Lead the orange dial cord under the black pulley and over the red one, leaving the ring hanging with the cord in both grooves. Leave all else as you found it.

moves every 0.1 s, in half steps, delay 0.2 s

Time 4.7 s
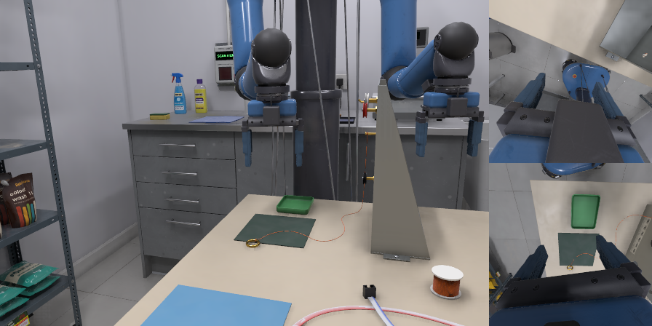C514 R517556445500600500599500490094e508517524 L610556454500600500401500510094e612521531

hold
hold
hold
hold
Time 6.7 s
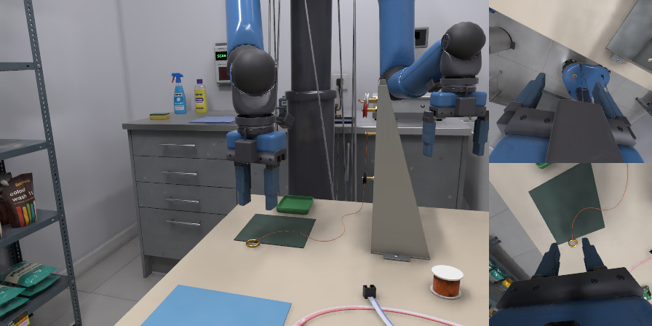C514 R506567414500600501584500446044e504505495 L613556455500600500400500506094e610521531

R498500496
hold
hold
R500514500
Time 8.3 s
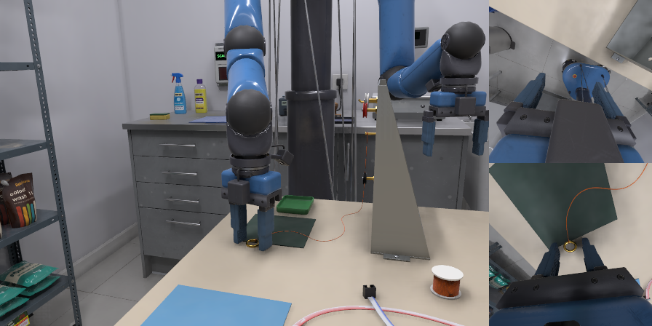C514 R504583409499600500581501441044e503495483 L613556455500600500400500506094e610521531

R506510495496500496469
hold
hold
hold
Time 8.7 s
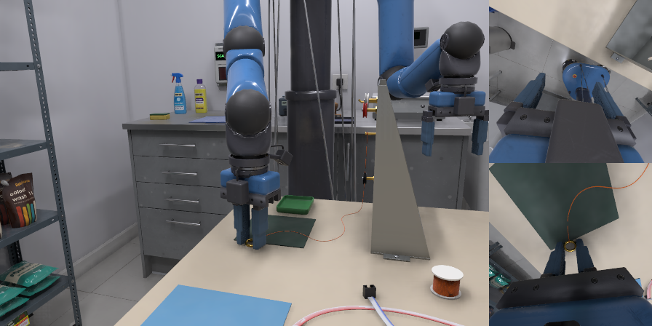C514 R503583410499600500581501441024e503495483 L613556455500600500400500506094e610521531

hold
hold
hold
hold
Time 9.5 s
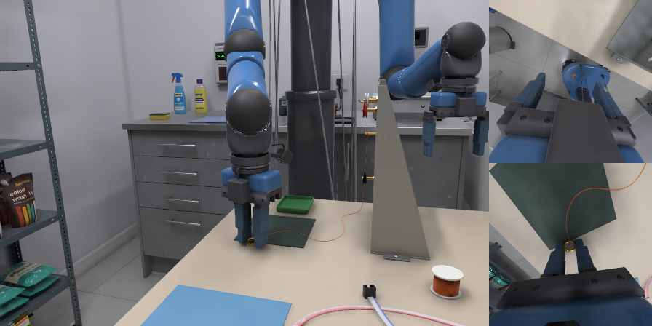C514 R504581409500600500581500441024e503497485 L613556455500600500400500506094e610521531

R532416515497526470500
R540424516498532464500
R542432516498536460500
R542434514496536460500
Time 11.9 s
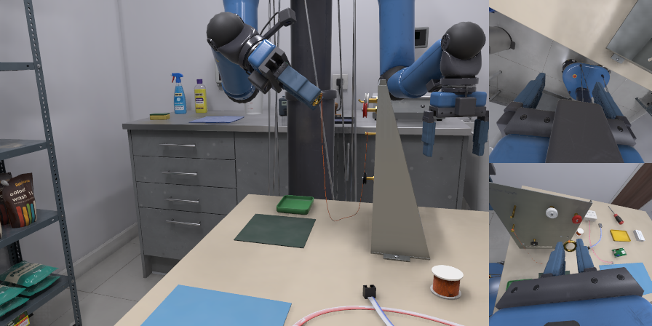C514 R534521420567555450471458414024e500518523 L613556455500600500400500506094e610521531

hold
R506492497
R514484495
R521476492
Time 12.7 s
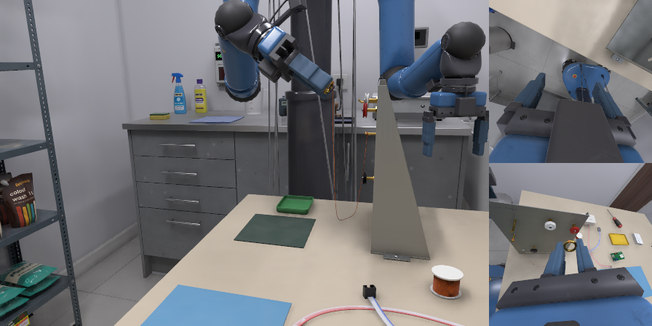C514 R539515417567555450471458414024e501517519 L613556455500600500400500506094e610521531

R529476489
R525484491
R525488491
R523490492
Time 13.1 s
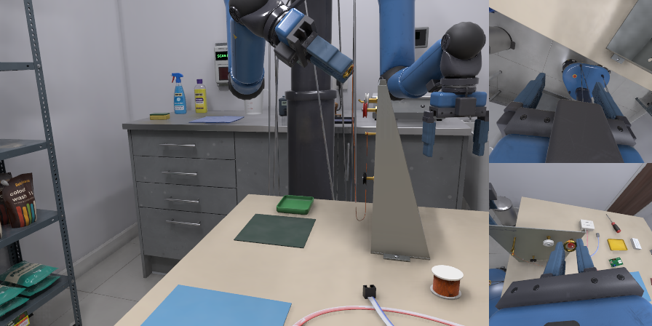C514 R546509414567555450471458414024e504515514 L613556455500600500400500506094e610521531

R521492494
R512496497
hold
hold
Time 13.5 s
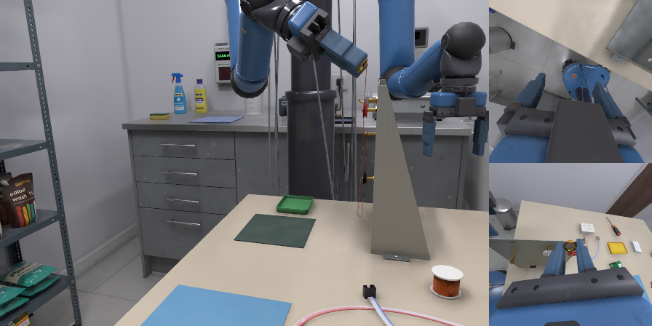C514 R551508412567555450471458414024e505514511 L613556455500600500400500506094e610521531

hold
hold
hold
hold
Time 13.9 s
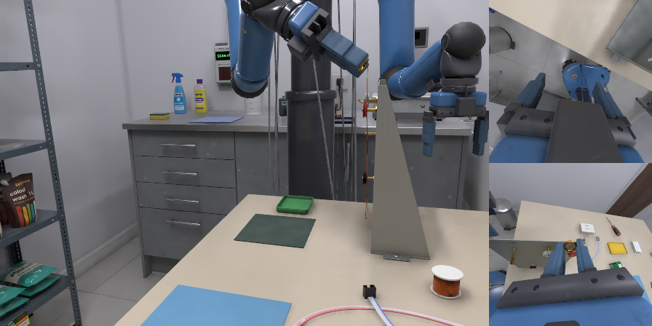C514 R551508412567555450471458414024e506514511 L613556455500600500400500506094e610521531

hold
hold
hold
hold
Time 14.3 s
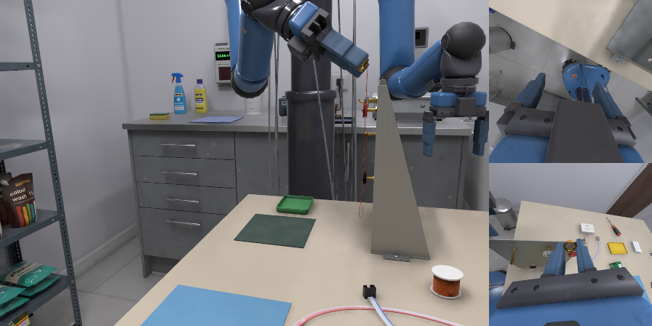C514 R551508412567555450471458414024e505514511 L613556455500600500400500506094e610521531

hold
hold
R494492482
R488484463498500500500
R480486440
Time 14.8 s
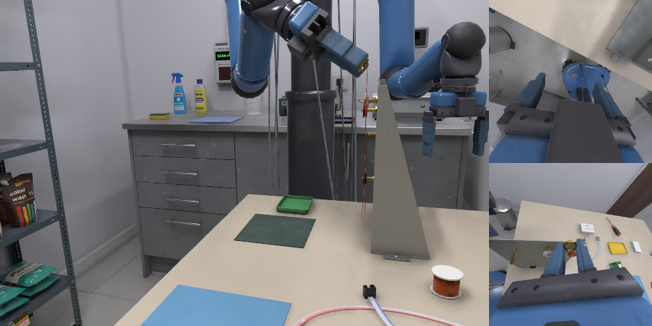C514 R551508412567555450471458414024e505514511 L613556455500600500400500506094e610521531

R472496422
R470524419
R472554424
R480578444
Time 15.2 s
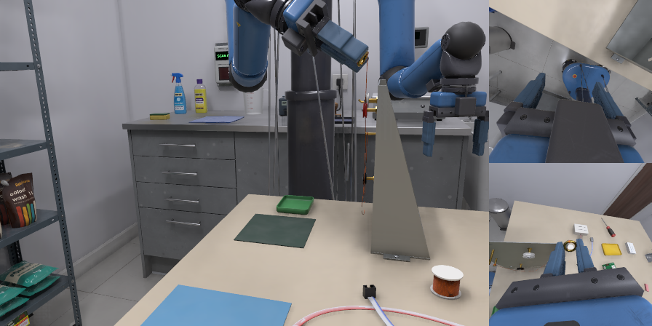C514 R547505400568554450471457414024e504509501 L613556455500600500400500506094e610521531

R486592465
R495600492
R504602516
R509604531
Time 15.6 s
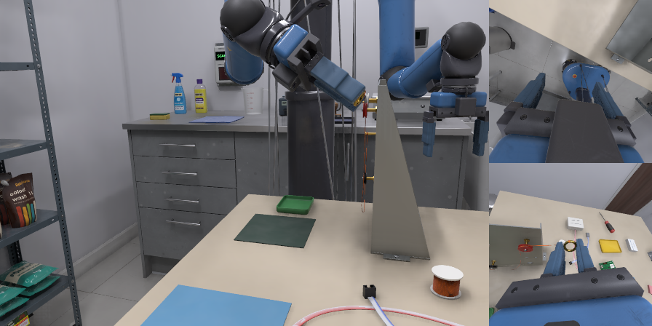C514 R543522387568554450471458414024e503505495 L613556455500600500400500506094e610521531

R512600537
R514596539
R514592541
R514584539
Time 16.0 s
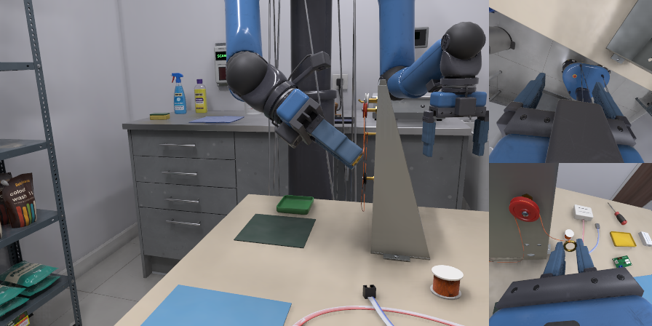C514 R544544392567554450471457415024e503509501 L613556455500600500400500506094e610521531

R512574535
R508558523
R503544512
R501536506
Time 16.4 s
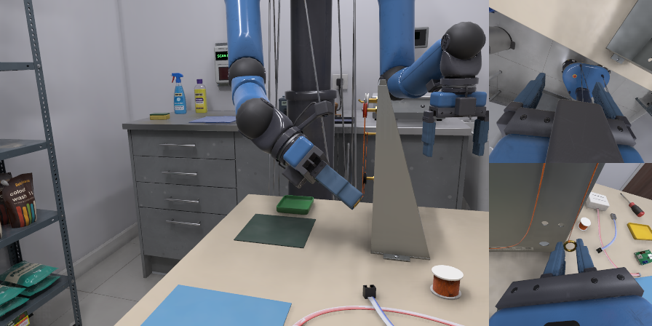C514 R547563400567554450471457415024e504512507 L613556455500600500400500506094e610521531

R500532504
R500518500
hold
hold
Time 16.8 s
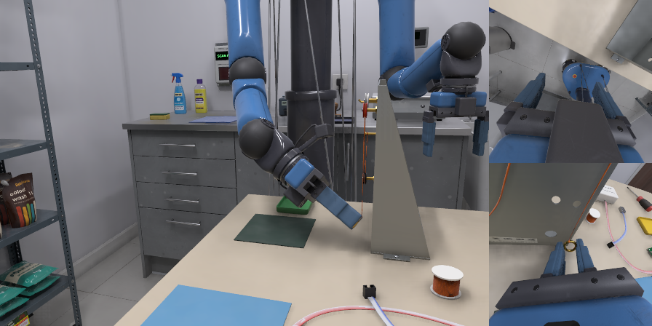C514 R548572402567554450471457415024e504512506 L613556455500600500400500506094e610521531

R500500502
hold
hold
hold
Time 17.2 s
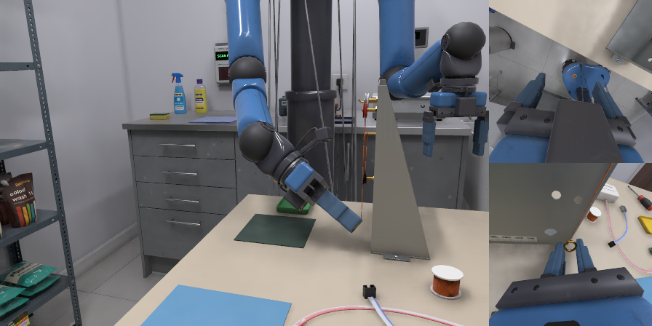C514 R548573402567554450471457415024e504511506 L613556455500600500400500506094e610521531

R500500500500500500520
hold
hold
hold
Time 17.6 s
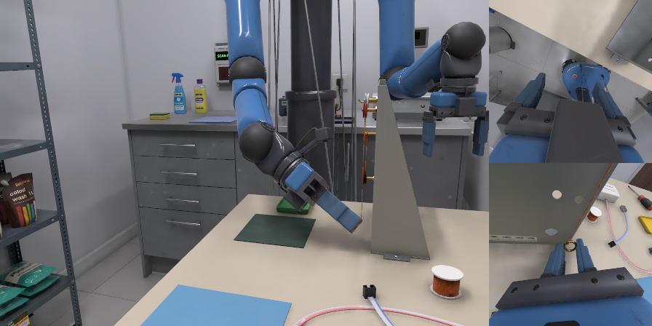C514 R548573402567554450471457414024e504511506 L613556455500600500400500506094e610521531

R498498502
R486494505
R473488509500500500540
R457476514500500500540
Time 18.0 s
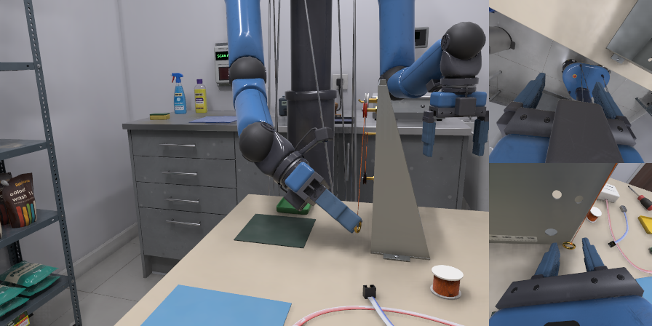C514 R548573402567554450471457415044e504512506 L613556455500600500400500506094e610521531

R447466517500500500535
R445460518
R451458517
R465466514
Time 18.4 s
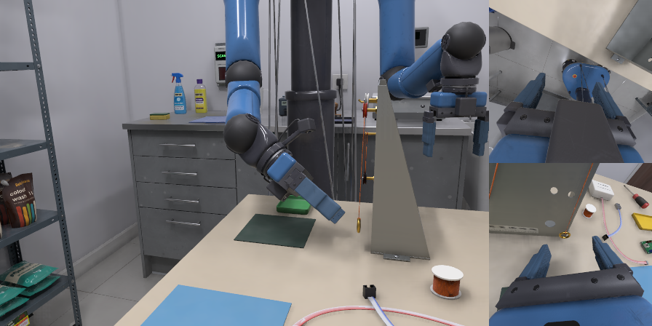C514 R539568405567554450471457415087e501514512 L613556455500600500400500506094e610521531

R479478508
R488490503
hold
hold
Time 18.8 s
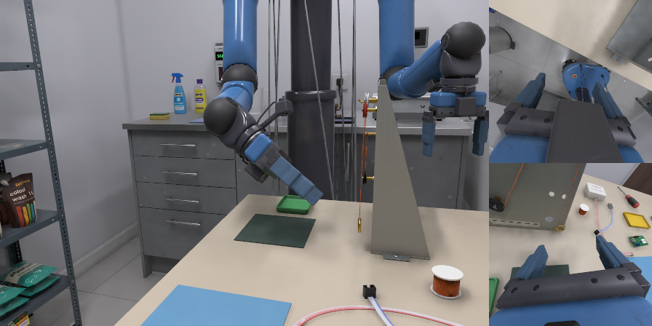C514 R531560408567554450471457415094e499516516 L613556455500600500400500506094e610521531

hold
hold
hold
hold
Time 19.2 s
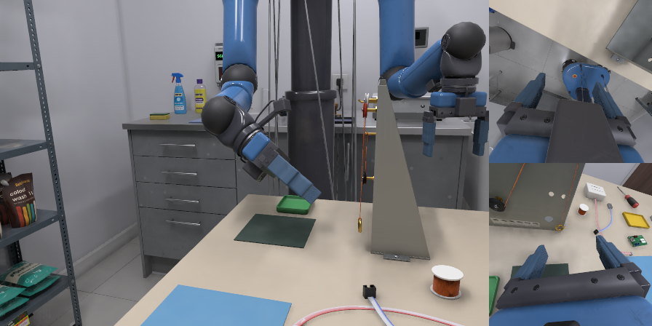C514 R530560408567554450471457414094e499516516 L613556455500600500400500506094e610521531

hold
hold
hold
hold
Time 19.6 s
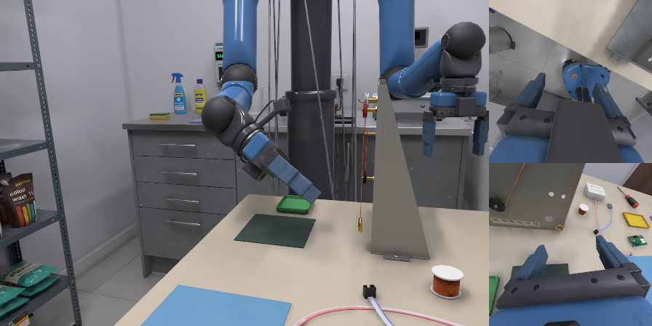C514 R530560408567554450471457415094e499516516 L613556455500600500400500506094e610521531

hold
hold
hold
hold
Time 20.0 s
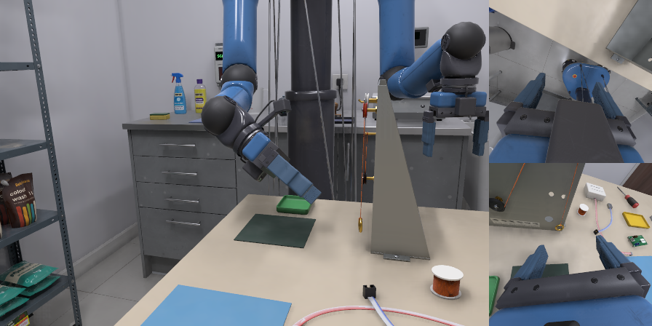C514 R530560408567554450471457415094e499516516 L613556455500600500400500506094e610521531

hold
hold
hold
hold
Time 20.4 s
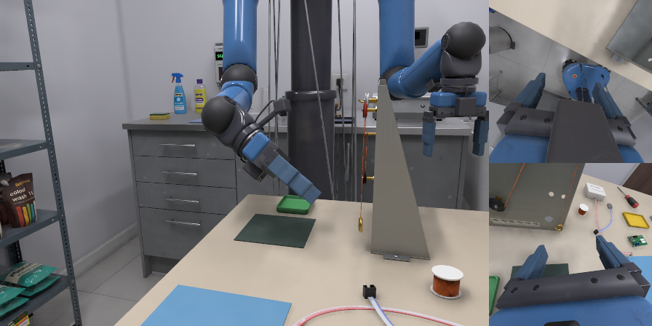C514 R530560408567554450471457415094e499516516 L613556455500600500400500506094e610521531

hold
hold
hold
hold
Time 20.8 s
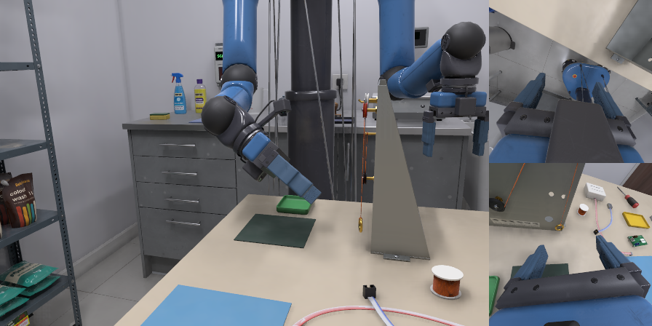C514 R530560408567554450471457415094e499516516 L613556455500600500400500506094e610521531

hold
hold
hold
hold
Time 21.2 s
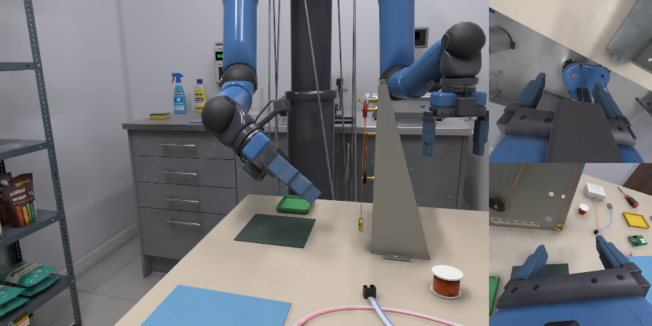C514 R530560408567554450471457415094e499516516 L613556455500600500400500506094e610521531

hold
hold
hold
hold
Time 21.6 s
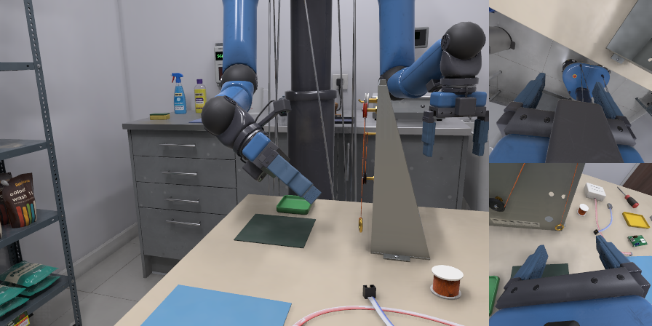C514 R530560408567554450471457415094e499516516 L613556455500600500400500506094e610521531

done
